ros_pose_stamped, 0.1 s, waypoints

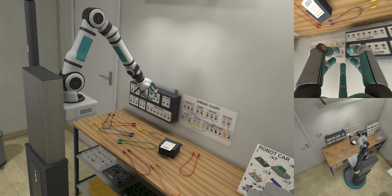R 624 -85 1146, 62 -20 -76, 75 42 51, 43, tips 0 -30 146, 28 -9 147, 17 24 146, -17 24 146, -28 -9 147. Base. Camera -531 -1158 1688, 67 66 -34, 72 -69 9
pose: {position: {x: 0.6236, y: -0.0854, z: 1.1457}, orientation: {x: 0.531, y: 0.772, z: 0.101, w: 0.334}}
gripper: {position: 0.0430}
thumb: {thumb_x: 0.0000, thumb_y: -0.0296, thumb_z: 0.1463}
index: {index_x: 0.0275, index_y: -0.0091, index_z: 0.1466}
middle: {middle_x: 0.0173, middle_y: 0.0239, middle_z: 0.1464}
ring: {ring_x: -0.0172, ring_y: 0.0238, ring_z: 0.1464}
little: {little_x: -0.0276, little_y: -0.0092, little_z: 0.1466}
base: {forward: 0.0000, left: 0.0000, turn_left: 0.000}

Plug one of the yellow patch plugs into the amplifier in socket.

pose: {position: {x: 0.6344, y: -0.0705, z: 1.1052}, orientation: {x: 0.575, y: 0.731, z: 0.088, w: 0.356}}
gripper: {position: 0.0425}
thumb: {thumb_x: 0.0000, thumb_y: -0.0297, thumb_z: 0.1463}
index: {index_x: 0.0284, index_y: -0.0094, index_z: 0.1465}
middle: {middle_x: 0.0168, middle_y: 0.0235, middle_z: 0.1465}
ring: {ring_x: -0.0176, ring_y: 0.0234, ring_z: 0.1466}
little: {little_x: -0.0274, little_y: -0.0094, little_z: 0.1465}
base: {forward: 0.0003, left: 0.0000, turn_left: 0.000}
